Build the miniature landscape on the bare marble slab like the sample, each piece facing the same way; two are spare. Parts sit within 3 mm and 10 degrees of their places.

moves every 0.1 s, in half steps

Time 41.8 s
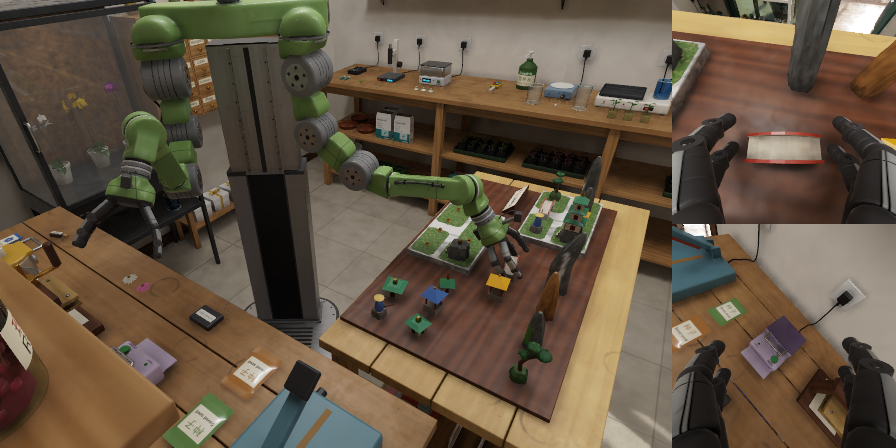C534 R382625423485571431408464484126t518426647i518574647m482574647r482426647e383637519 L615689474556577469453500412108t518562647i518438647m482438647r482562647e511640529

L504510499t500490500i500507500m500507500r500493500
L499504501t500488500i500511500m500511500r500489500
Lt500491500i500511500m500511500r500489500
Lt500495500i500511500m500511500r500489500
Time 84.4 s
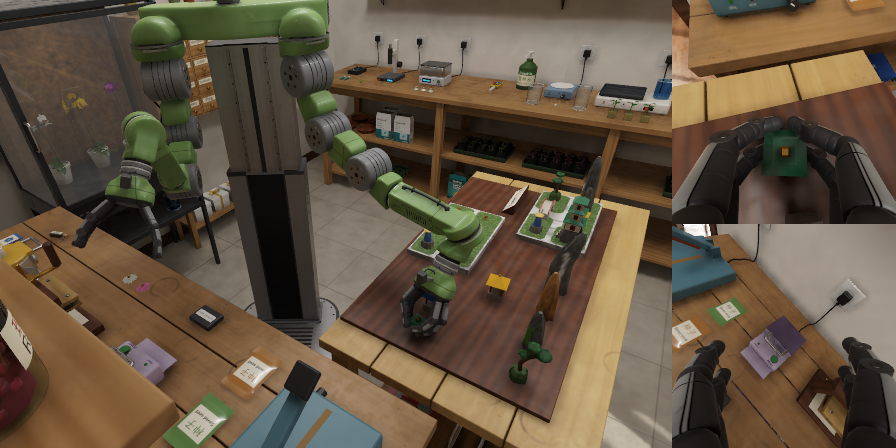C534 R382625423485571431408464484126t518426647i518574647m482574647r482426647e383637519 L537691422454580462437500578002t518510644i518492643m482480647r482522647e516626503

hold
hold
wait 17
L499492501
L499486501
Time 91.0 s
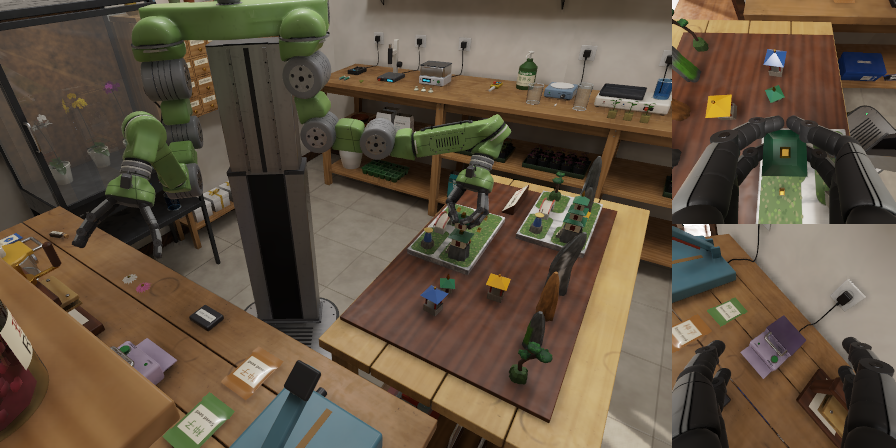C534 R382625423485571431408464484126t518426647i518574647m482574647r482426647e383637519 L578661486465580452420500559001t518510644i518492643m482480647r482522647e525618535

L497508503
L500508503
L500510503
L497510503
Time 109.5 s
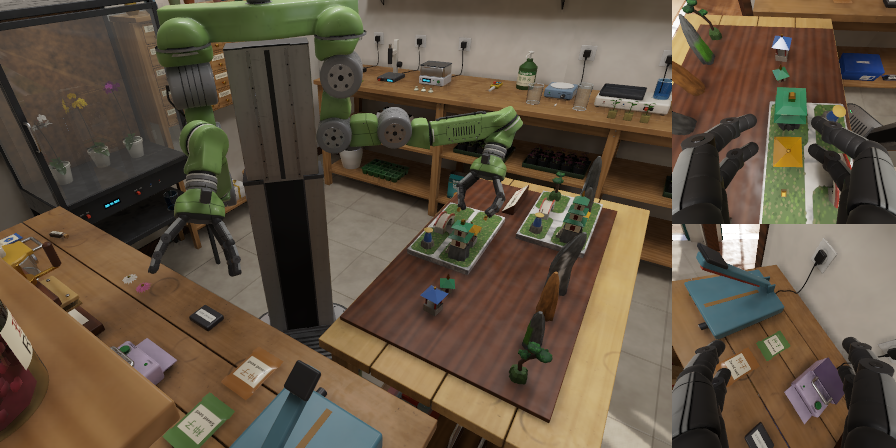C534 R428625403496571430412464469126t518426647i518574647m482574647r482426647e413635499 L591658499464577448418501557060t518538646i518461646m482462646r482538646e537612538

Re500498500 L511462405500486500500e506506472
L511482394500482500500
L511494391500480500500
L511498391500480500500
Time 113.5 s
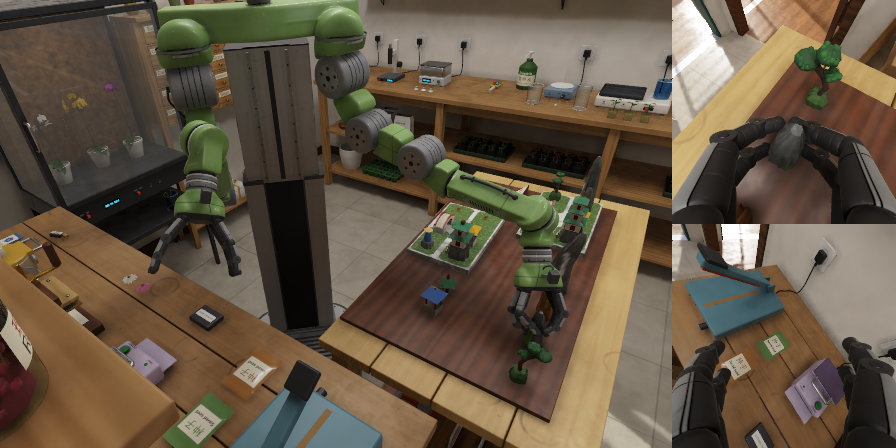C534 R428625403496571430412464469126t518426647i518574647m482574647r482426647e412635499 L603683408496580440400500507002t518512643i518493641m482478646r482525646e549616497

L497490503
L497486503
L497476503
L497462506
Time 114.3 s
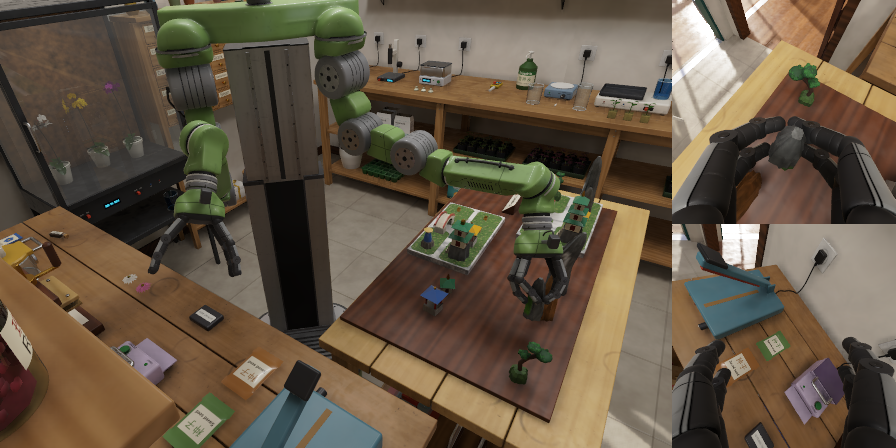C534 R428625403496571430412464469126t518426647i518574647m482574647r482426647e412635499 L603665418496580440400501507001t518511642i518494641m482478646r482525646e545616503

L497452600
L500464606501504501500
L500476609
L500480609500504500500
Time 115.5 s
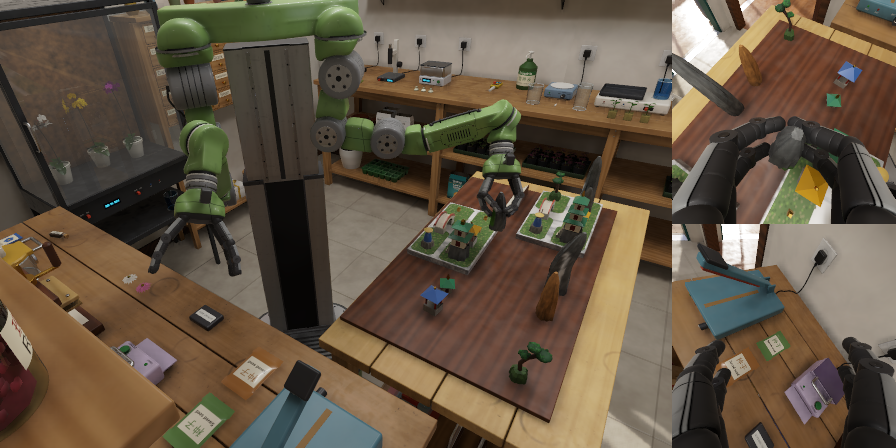C534 R428625403496571430412464469126t518426647i518574647m482574647r482426647e413635499 L602653487493580440401501513001t518511642i518494641m482478646r482525646e532618535

L499506610
L499516607500502500500
L499534596500504500500
L499550582
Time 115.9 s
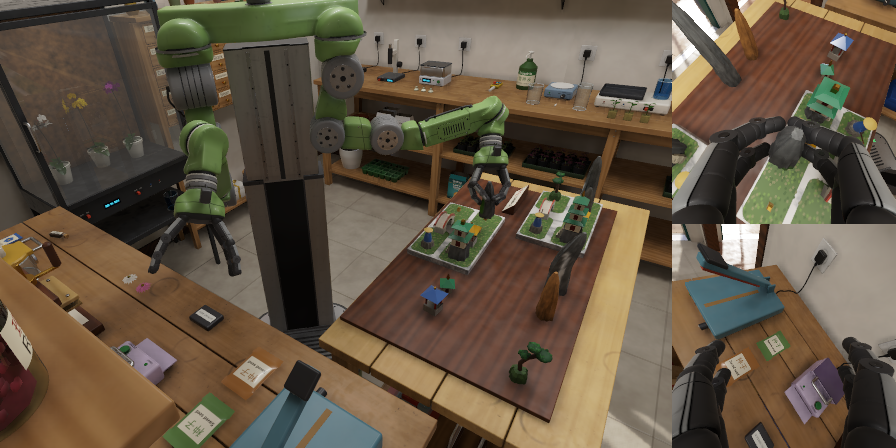C534 R428625403496571430412464469126t518426647i518574647m482574647r482426647e413636499 L602659509492580440401501514001t518511642i518494641m482478646r482525646e531618542

L498560558
L497558534
L497546517
L498532507
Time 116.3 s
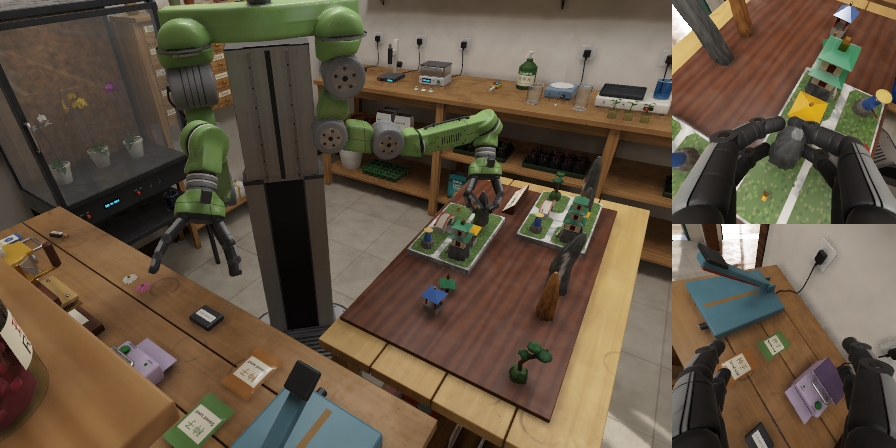C534 R428625403496571430412464469126t518426647i518574647m482574647r482426647e413635499 L602669515491580440401500515001t518511642i518494641m482478646r482525646e531623544

L499516504
hold
hold
Le504510499
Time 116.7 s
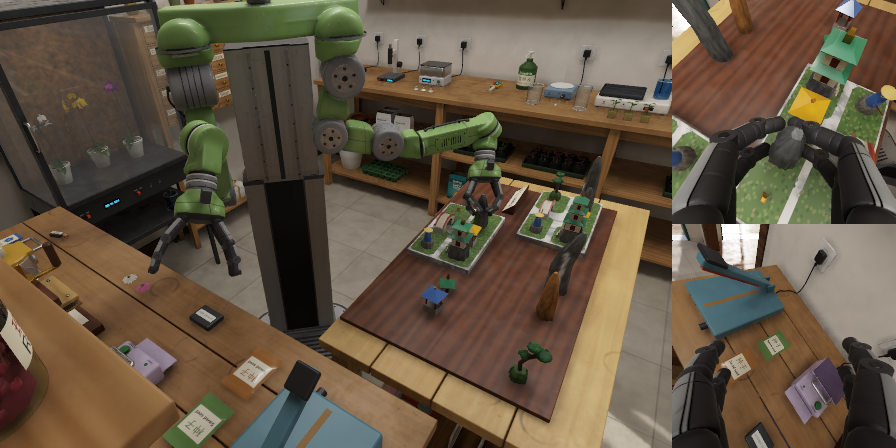C534 R428625403496571430412464469126t518426647i518574647m482574647r482426647e413636499 L602672515492580440401500515001t518511642i518494641m482478646r482525646e531624544

L497498500500502500500
hold
hold
L497496503
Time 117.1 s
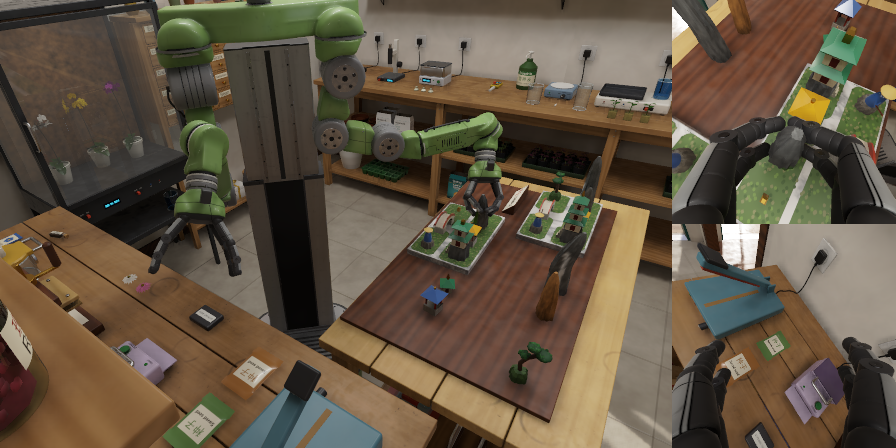C534 R428625403496571430412464469126t518426647i518574647m482574647r482426647e413636499 L602672515491580441401500516001t518511642i518494641m482478646r482525646e531624544

L497498503506498500500
L499502501510498499500
L499504499
L497508500
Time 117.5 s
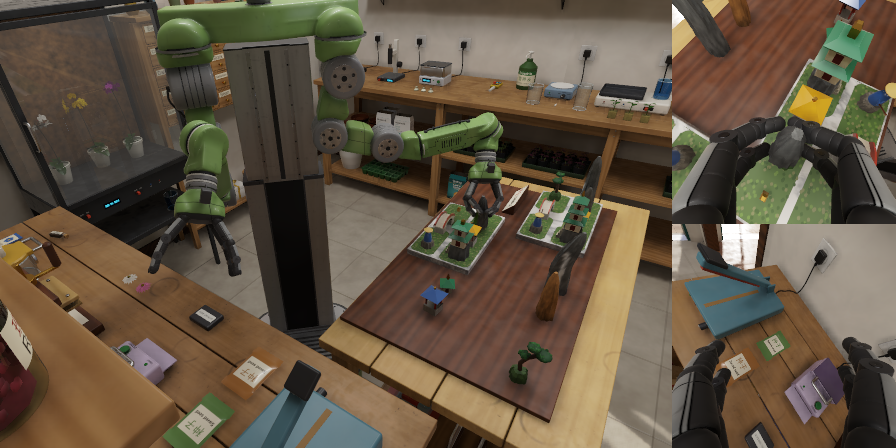C534 R428625403496571430412464469126t518426647i518574647m482574647r482426647e413636499 L602673515492582444401500515001t518511642i518494641m482478646r482525646e531625543

L497508503
L497508503
L497508503
L497508503
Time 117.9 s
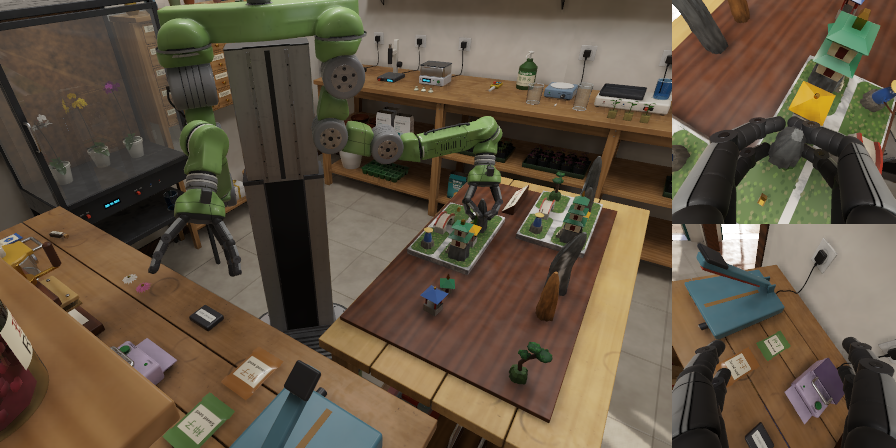C534 R428625403496571430412464469126t518426647i518574647m482574647r482426647e413636499 L602676515492582444401500515001t518511642i518494641m482478646r482525646e531626543

L499508501
L499508501
L499504501
hold
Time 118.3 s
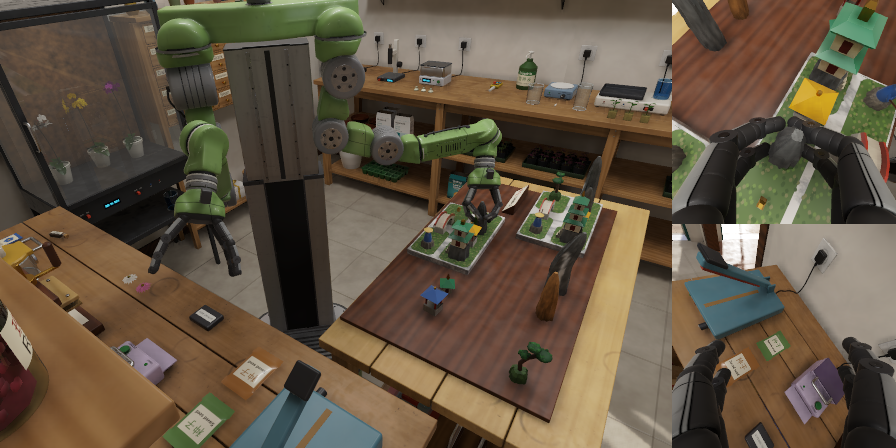C534 R428625403496571430412464469126t518426647i518574647m482574647r482426647e413636499 L602678515492582444401500515001t518511642i518494641m482478646r482525646e531627543

L497498503
hold
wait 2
Lt500501500i500499500m500517494r500482494
Lt500508502i500491503m500508497r500490497
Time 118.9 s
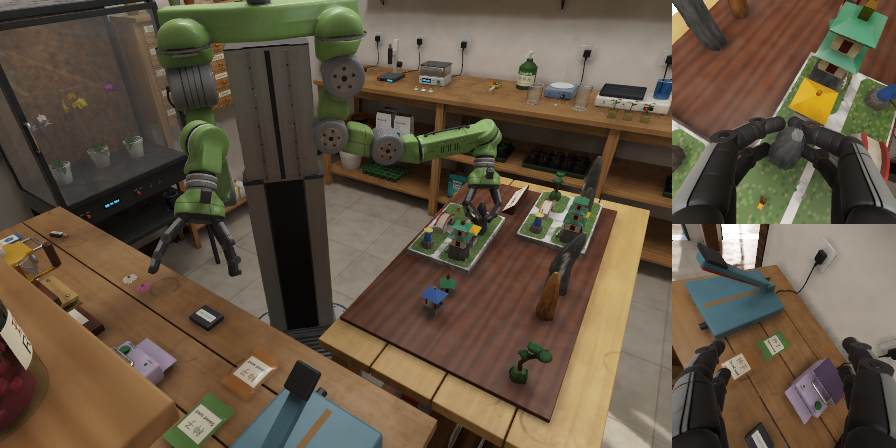C534 R428625403496571430412464469126t518426647i518574647m482574647r482426647e413636499 L602678515492582444401500515002t518512643i518493641m482478646r482525646e531627543

Lt500519504i500478506m500494500r500504500
Lt500524503i500471505m500485500r500513500
Lt500519502i500477503m500484501r500514501
Lr500511500
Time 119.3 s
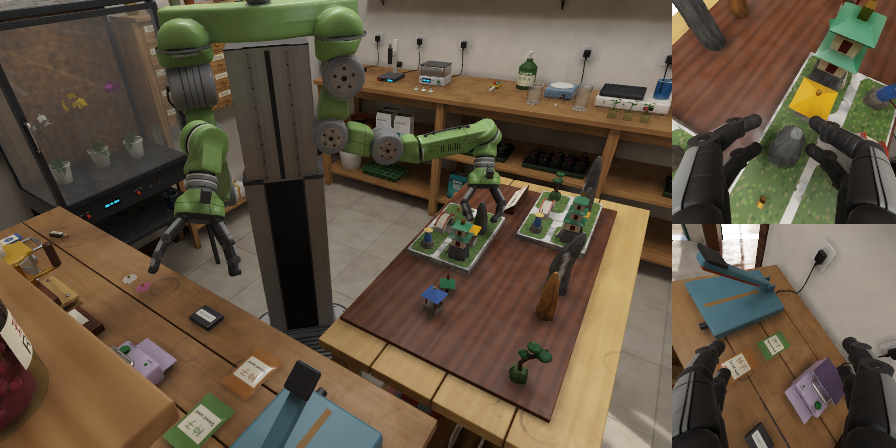C534 R428625403496571430412464469126t518426647i518574647m482574647r482426647e413636499 L602678515492582444401500515056t518537646i518465647m482464647r482537647e531627543

Lm500495500r500504500
Lm500499500
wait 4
L497490506
L498480510
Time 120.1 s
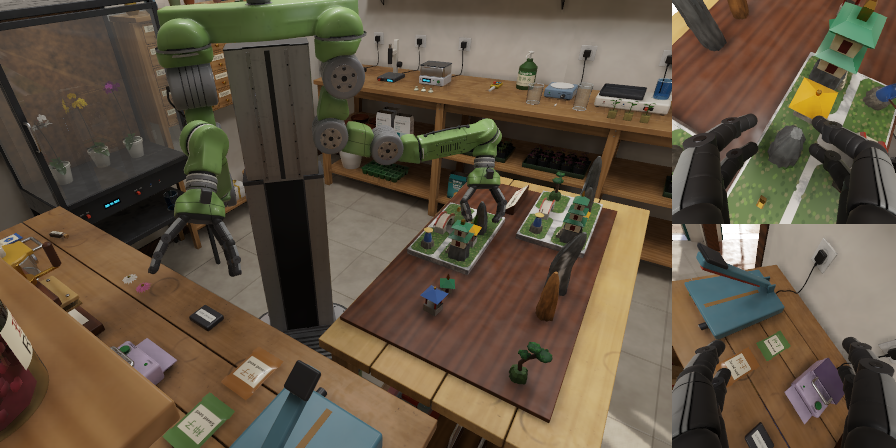C534 R428625403496571430412464469126t518426647i518574647m482574647r482426647e413635499 L602677515492582444401500515060t518539647i518462647m482461647r482539647e531627543

L500470514
L500458517500498500500i500501500e504486504
L500434523500494500500t500496499i500506499m500506499r500494499e500478506
L498410521497488500500t500498500i500501500m500502500r500498500
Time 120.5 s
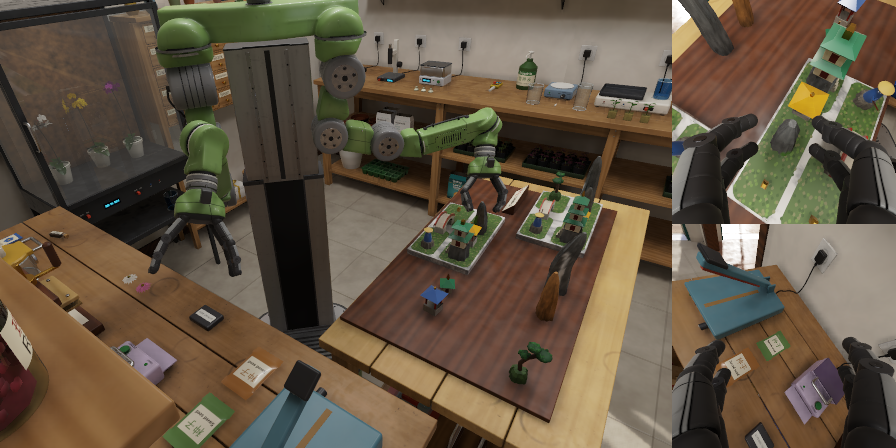C534 R428625403496571430412464469126t518426647i518574647m482574647r482426647e413635499 L603668519493583444401500512058t518538646i518464647m482462647r482538646e531623544

L500402500496482501500t500496500i500505500m500505500r500495500
Re500498500 L502410473496480501500t500501500i500498500m500499500r500501500e496484493
Re500496500 L505438436496480501500e496512484
L508468405496478501500r500502500
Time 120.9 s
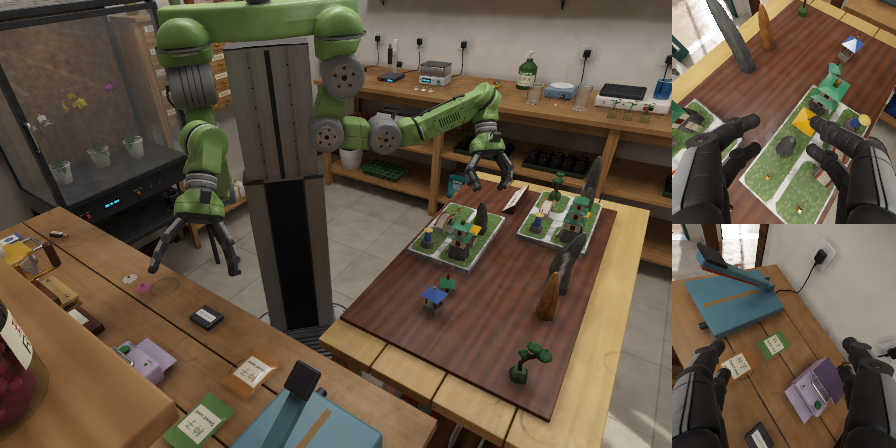C534 R427625404496571430412464469126t518426647i518574647m482574647r482426647e412635499 L604650513501581441400500498056t518536646i518465647m482464646r482536646e529619543

L509488391494476500500
L510498390496476499500
L509504391496476499500
L507504393494474497500
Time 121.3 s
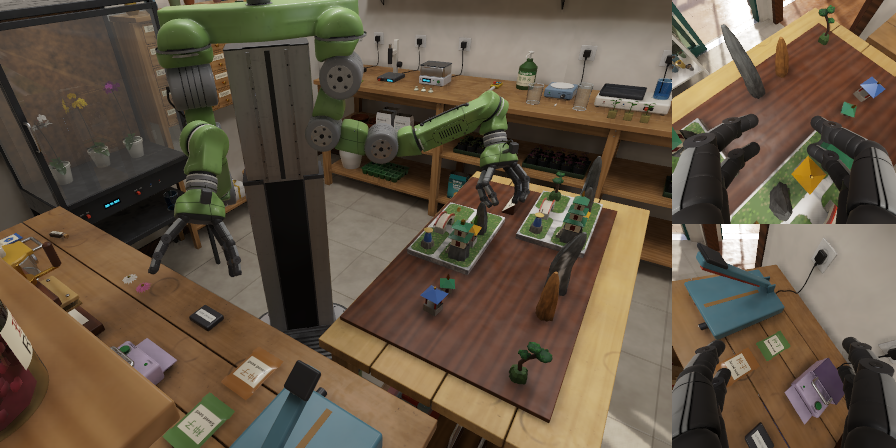C534 R428625403496571430412464469126t518426647i518574647m482574647r482426647e412635499 L607649489511580441402499480058t518537646i518463646m482463646r482536646e527623537

L503506391494474497500
L499508390494474497500
L494508391493474496500
L489510391493474496500
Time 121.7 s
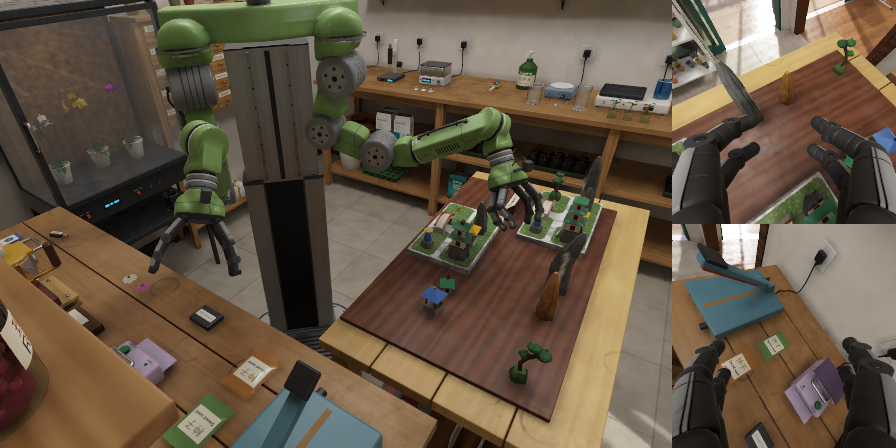C534 R428625403496571430412464469126t518426647i518574647m482574647r482426647e412635500 L608651465524578442408500462058t518537646i518463646m482463646r482536646e525626530

L483508391494474497500
L477508391496474496500
L472508394496474496500
L467508395496474496500
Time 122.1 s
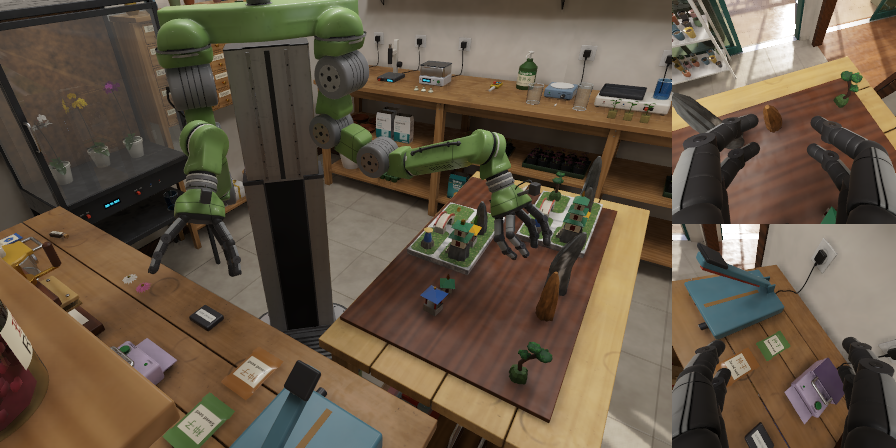C534 R428625403496571430412464469126t518426647i518574647m482574647r482426647e412635500 L604653441536576445417500444058t518537646i518463646m482463646r482536646e524627522

L462508395496474496500
L458510396496476496500
L456512398496478496500
L455518399496478496500
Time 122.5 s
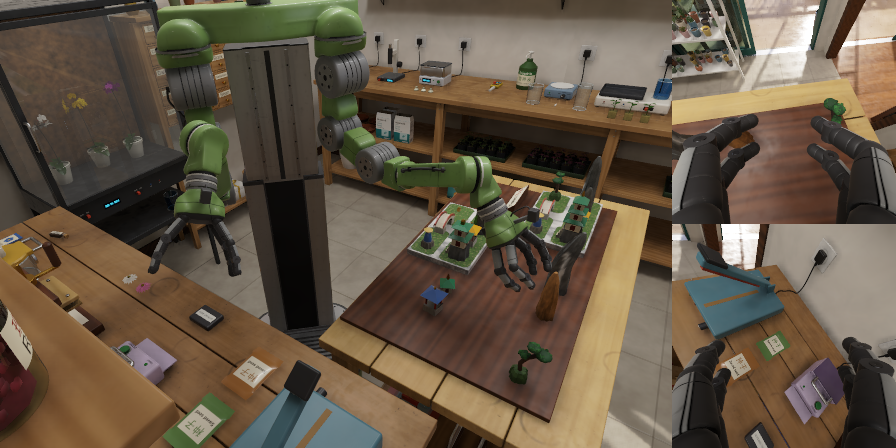C534 R428625403496571430412464469126t518426647i518574647m482574647r482426647e412635500 L597655418547573451428500430058t518537646i518463646m482463646r482536646e523626510

L453528403496478496500
L455540407499480496500
L461554420499486496500
L470566435499490499500
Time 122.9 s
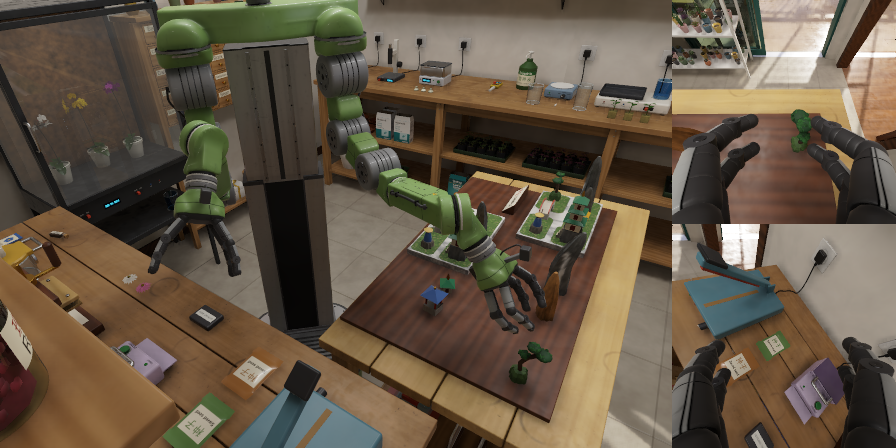C534 R428625403496571430412464469126t518426647i518574647m482574647r482426647e412635500 L589662400555572457439500421058t518537646i518463646m482463646r482536646e521623495

L479570459
L488562479499500499500
L493552493
L496536499
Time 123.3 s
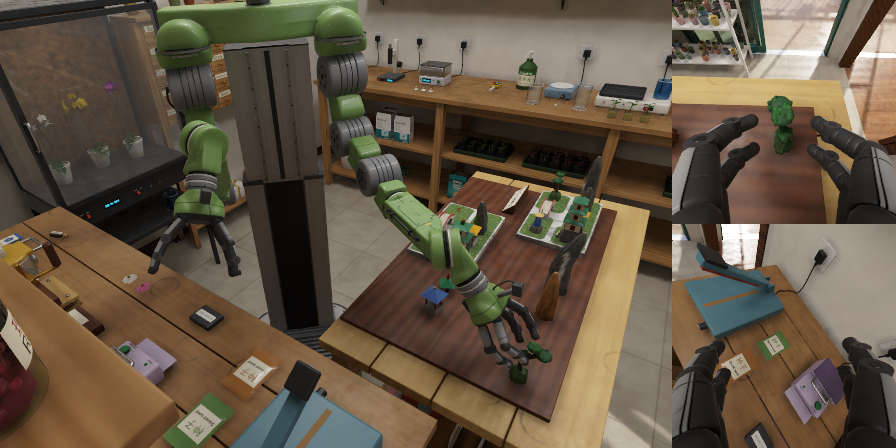C534 R428625403496571430412464469126t518426647i518574647m482574647r482426647e412635500 L585677391557571459441500419058t518537646i518463646m482463646r482536646e521624489

L499518501
hold
hold
hold
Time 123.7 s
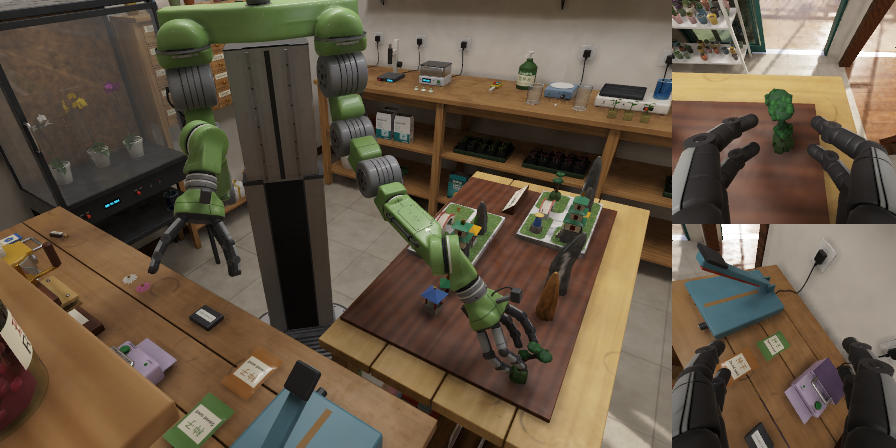C534 R428625403496571430412464469126t518426647i518574647m482574647r482426647e412635500 L585680391557571458441500419058t518537646i518463646m482463646r482536646e521625489

hold
hold
hold
L500498503
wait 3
L501510499500498500500
L506524494500496500500
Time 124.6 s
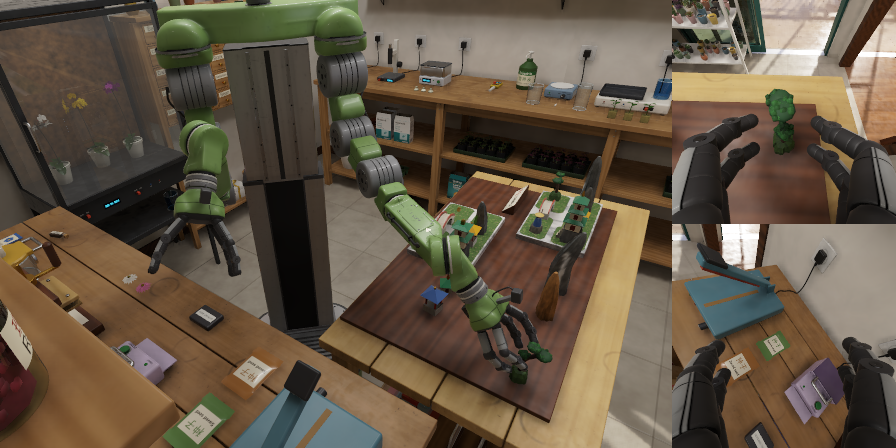C534 R428625403496571430412464469126t518426647i518574647m482574647r482426647e412635500 L586681391557571459441500419058t518537646i518463646m482463646r482536646e521625488

L510534493
L511536492
L510530493
L507520496t500498500i500503500m500503500r500497500
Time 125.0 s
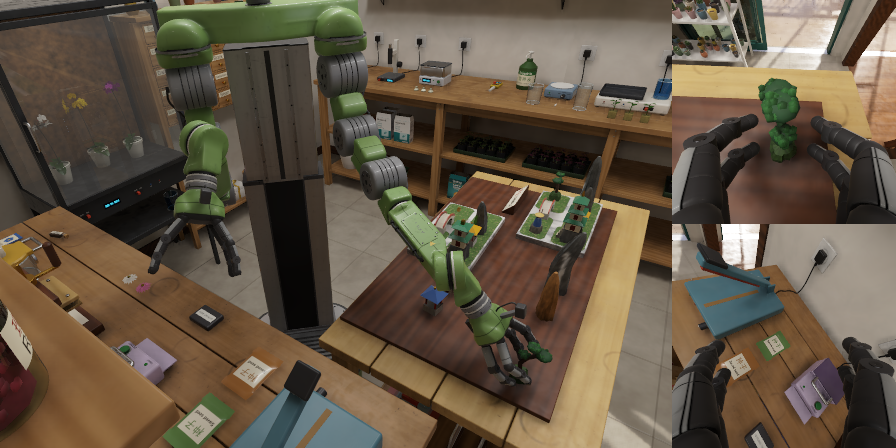C534 R428625403496571430412464469126t518426647i518574647m482574647r482426647e412635500 L588688389558571460443500418058t518537646i518463646m482463646r482536646e524623484

L503510500t500492500i500508500m500508500r500492500
L500502503t500488500i500512500m500512500r500488500
Lt500488500i500512500m500512500r500488500
Lt500489500i500512500m500512500r500488500
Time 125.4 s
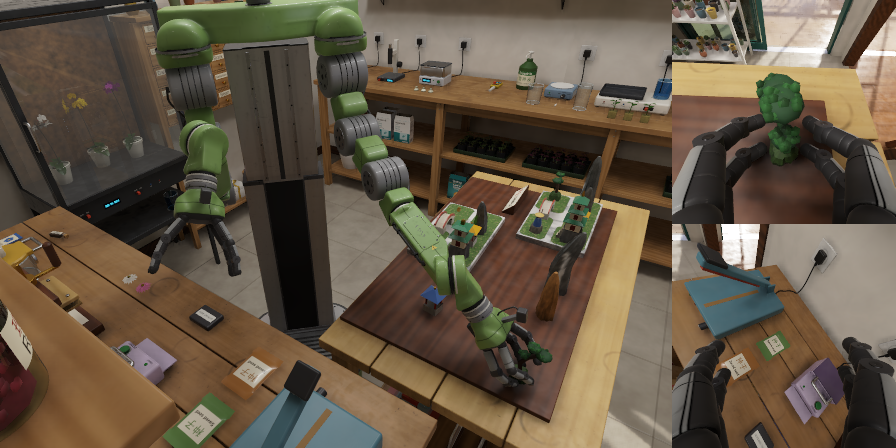C534 R428625403496571430412464469126t518426647i518574647m482574647r482426647e412635500 L589690389558571459442500418039t518528646i518472647m482472647r482528646e524623483

Lt500489500i500512500m500512500r500488500
Lt500499500i500501499m500502499r500498499
Lt500500499i500503498m500507497r500493497
Lt500497497i500507496m500514494r500486494
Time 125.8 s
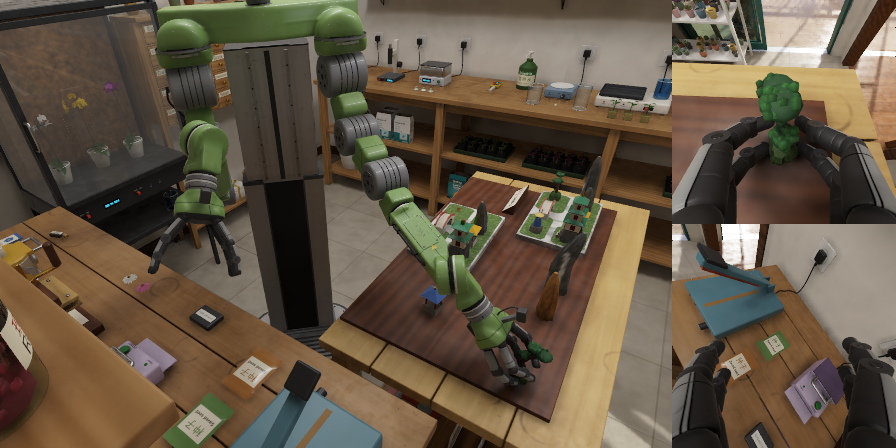C534 R428625403496571430412464469126t518426647i518574647m482574647r482426647e412635500 L589690389558571459442500418021t518519646i518482646m482476647r482524647e524623483

Lt500492497i500512496m500518494r500482494
Lm500517494r500483494
Lt500497499i500505498
hold
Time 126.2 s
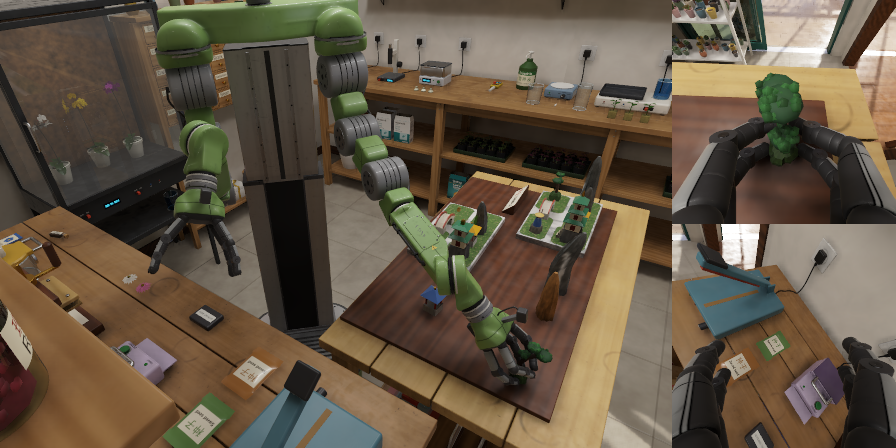C534 R428625403496571430412464469126t518426647i518574647m482574647r482426647e412635500 L589690389558571459442500418003t518512643i518493641m482477646r482523646e524623483

hold
hold
hold
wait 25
L499492501
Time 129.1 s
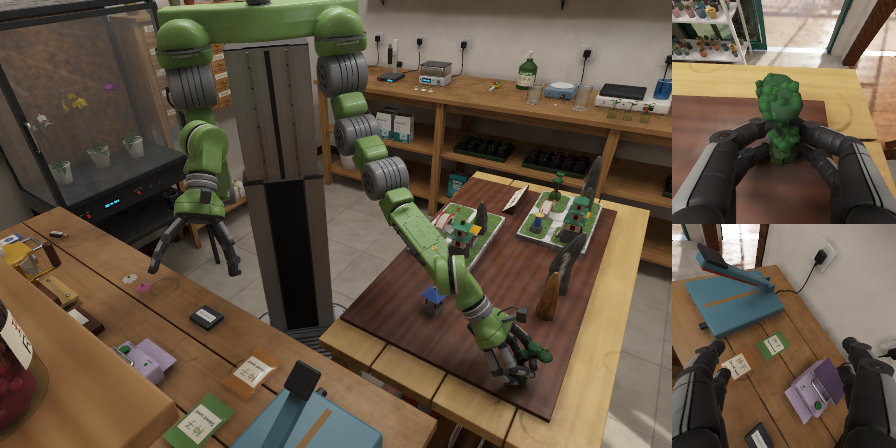C534 R428625403496571430412464469126t518426647i518574647m482574647r482426647e412635500 L589690389558571459442500418003t518512643i518493641m482477646r482523646e524623483

L499486501
L497474503
Re503508489 L494466508500504500500e499496501
L483460528500520500500e489524552
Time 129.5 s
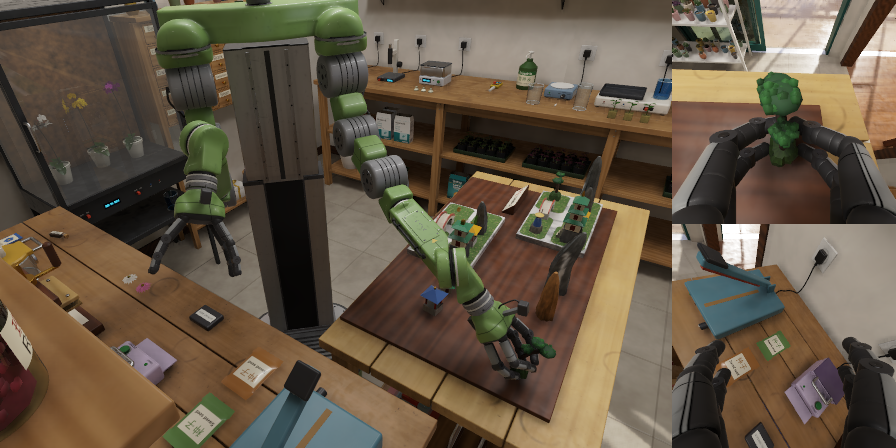C534 R428625403496571430412464469126t518426647i518574647m482574647r482426647e413636499 L589686389557571459441500419003t518512643i518493641m482477646r482523646e524623484

L472456549500536500500e482546587
L465454565500548500500
L462454567499554499500
L464460566501554499500
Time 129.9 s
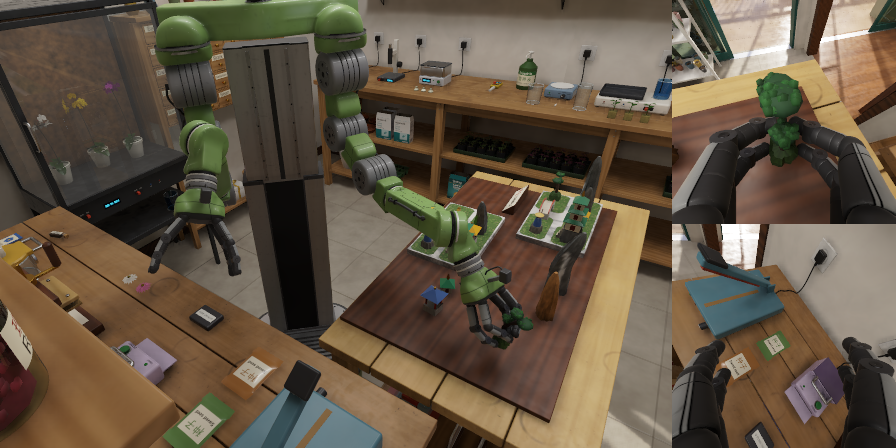C534 R428625404496571430412464469126t518426647i518574647m482574647r482426647e412635500 L580676402538571441416500446003t518512643i518493641m482477646r482523646e519632505

L465460559501554499500
L467464555500556500500
L468466556500556500500
L468466556500556500500
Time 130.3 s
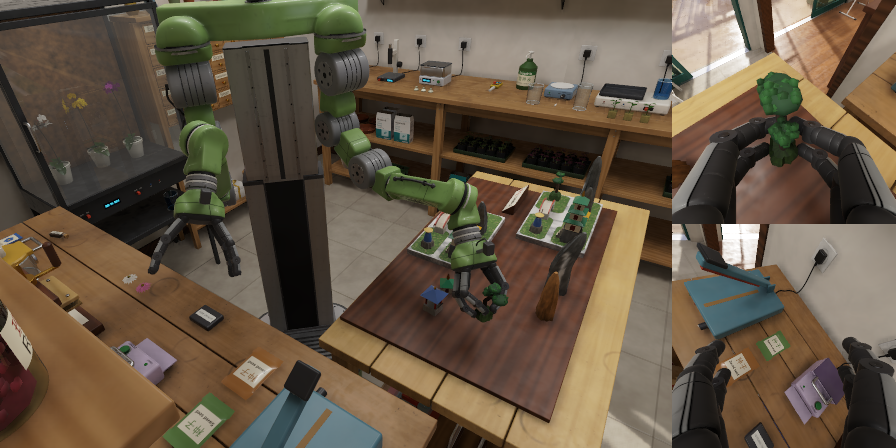C534 R428625403496571430412464469126t518426647i518574647m482574647r482426647e412635499 L572668414512571431401501484003t518512643i518493641m482477646r482523646e518633517

L467466558501556501500
L467466558501556501500
L468466556500556500500
L467466555500556500500
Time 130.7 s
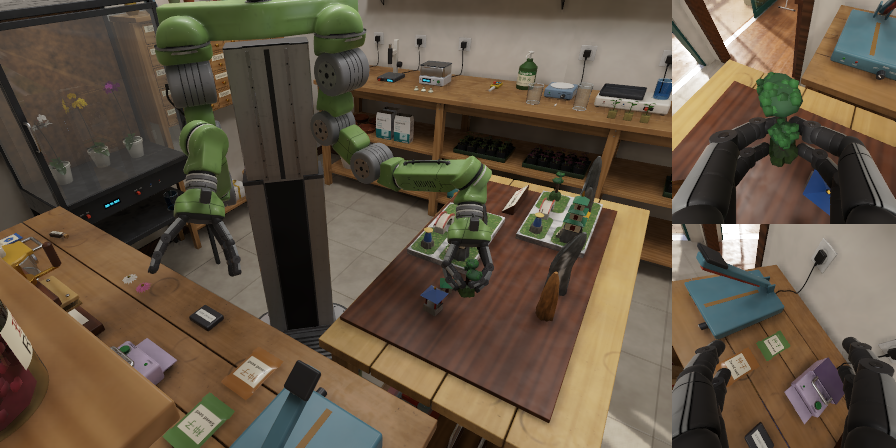C534 R428625403496571430412464469126t518426647i518574647m482574647r482426647e412635499 L564661425484571432403502524003t518512643i518493641m482477646r482523646e520631521

L467468555501556501500
L465468556501556501500
L464466558501554501500
L464464560501552501500
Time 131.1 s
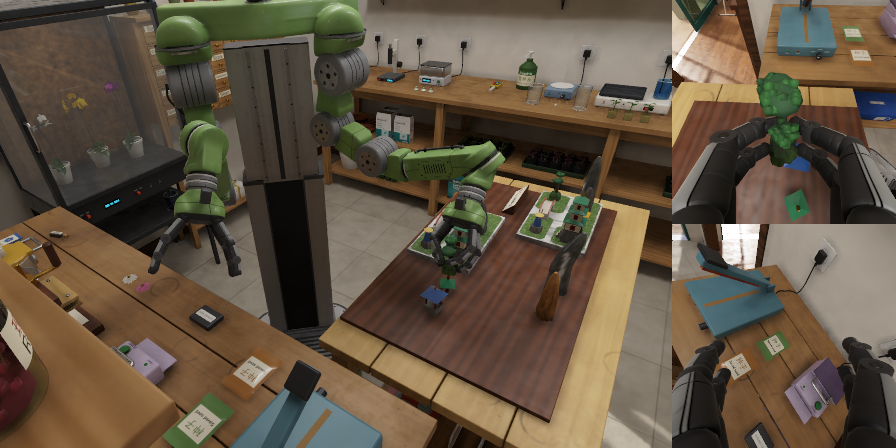C534 R428625403496571430412464469126t518426647i518574647m482574647r482426647e412635499 L557655436462571441417502556003t518512643i518493641m482477646r482523646e523626522

L464464558503550500500
L468470550503544500500
L474476542501534501500
L480484531501524501500
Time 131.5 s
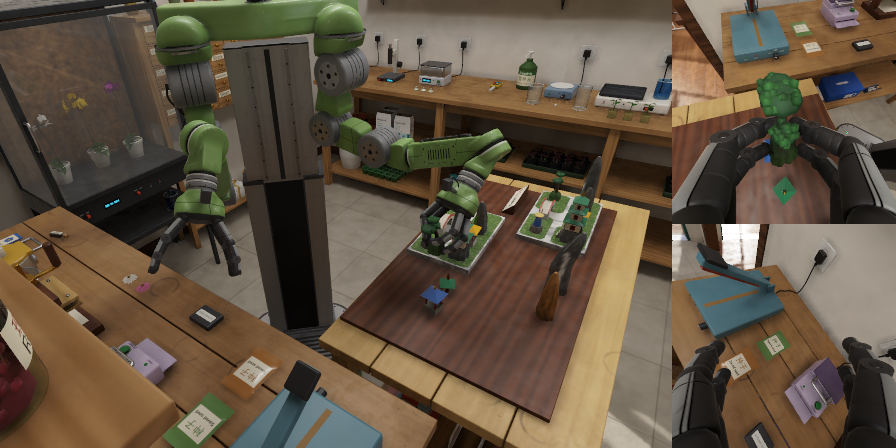C534 R428625403496571430412464469126t518426647i518574647m482574647r482426647e412635499 L550648448445572457440502580003t518512643i518493641m482477646r482523646e525618522

L486488520501516501500
L491492511
hold
hold
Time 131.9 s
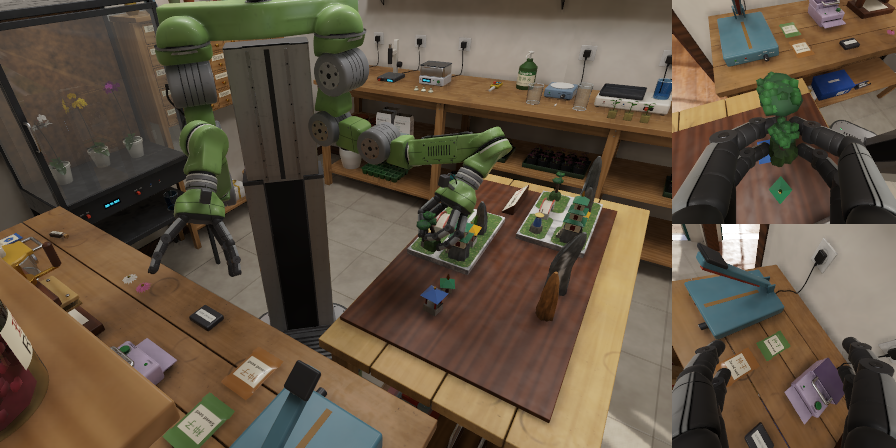C534 R428625403496571430412464469126t518426647i518574647m482574647r482426647e412635499 L548647449443572460444501583003t518512643i518493641m482477646r482523646e525616522

hold
hold
hold
B500501501
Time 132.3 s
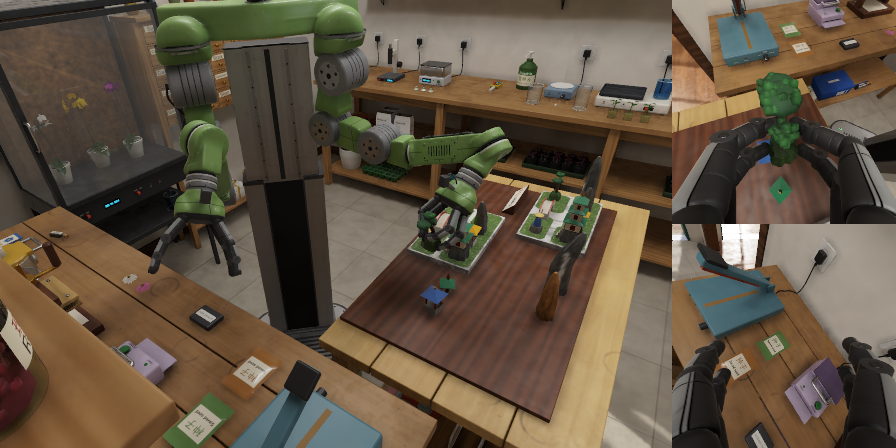C534 R428625403496571430412464469126t518426647i518574647m482574647r482426647e412635499 L548647449442572460444501583003t518512643i518493641m482477646r482523646e525616522

B497505509
B492511522
B485519537
B480526550
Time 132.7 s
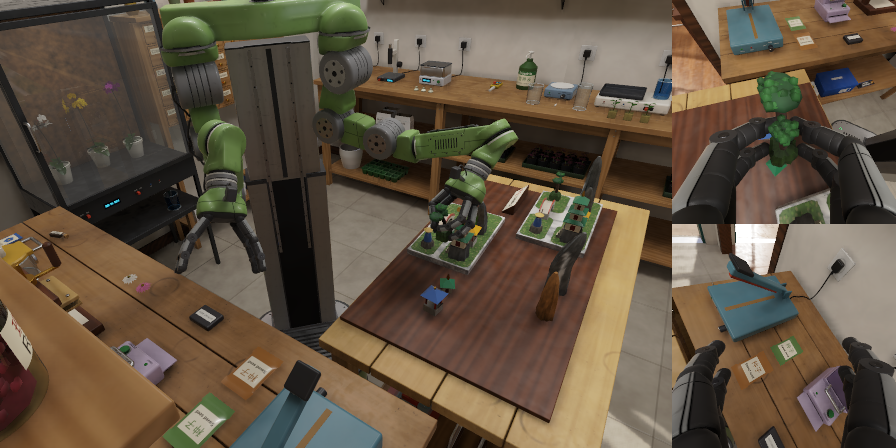C534 R439626405501571430414465463126t518426647i518574647m482574647r482426647e420635501 L557647458445572457439501579003t518512643i518493641m482477646r482523646e530616530

B476532560
B473535567
B471537571
B471536572
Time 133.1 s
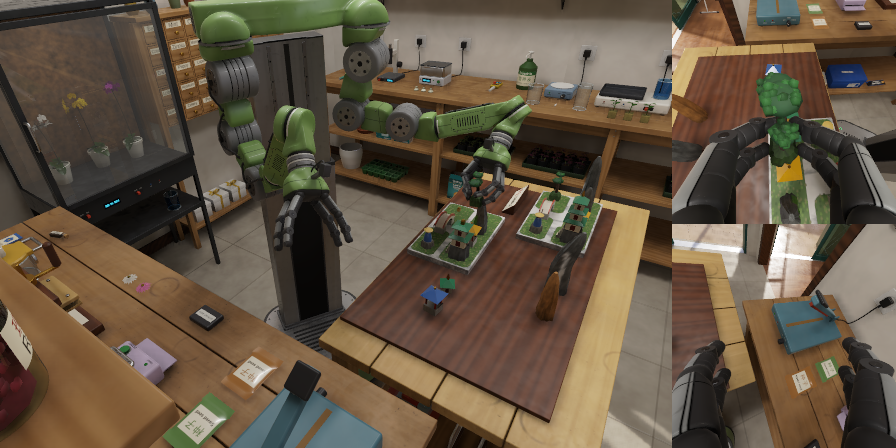C534 R489625424516571431424464445126t518426647i518574647m482574647r482426647e443635510 L592648502456571446423501564003t518512643i518493641m482477646r482523646e546616560

B473535570
B475532564
B478528555
B483522544
